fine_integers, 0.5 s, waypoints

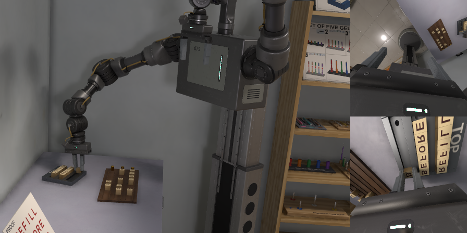R 414 -482 790, -5 7 -100, 60 -80 -8, 21. L 299 105 1378, 0 0 -100, 0 -100 0, 110. Camera 1383 1297 1562, -63 -74 -24, -77 63 8
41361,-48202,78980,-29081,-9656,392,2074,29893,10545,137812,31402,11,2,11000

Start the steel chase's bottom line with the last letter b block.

40881,-48248,78473,-29806,-9908,10,3574,29897,10480,137812,31407,43,0,11000
